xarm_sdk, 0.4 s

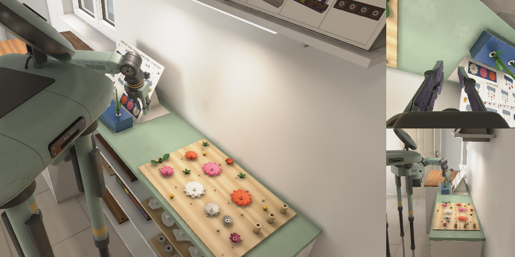R 571 -86 164, 34 0 -94, 13 99 5, 30. Base. Camera -438 -566 878, 78 20 -59, 29 -95 7
arm.set_servo_cartesian([571.0, -86.4, 164.3, 177.0, 19.6, 171.3])
arm.set_gripper_position(215)
base.move(0.0, 0.0, 0.0)

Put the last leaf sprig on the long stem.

arm.set_servo_cartesian([545.9, -164.3, 112.5, 179.4, 19.8, 154.9])
base.move(0.1, 0.1, 0.0)
